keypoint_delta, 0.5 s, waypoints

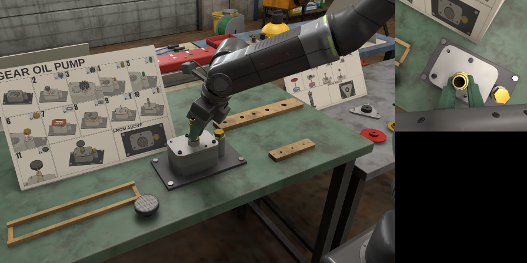R -16 449 697, -35 91 21, 51 0 86, 17. Camera 1401, -1 54 84, 100 3 0

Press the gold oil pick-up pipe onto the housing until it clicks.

R499512500505500508496500493
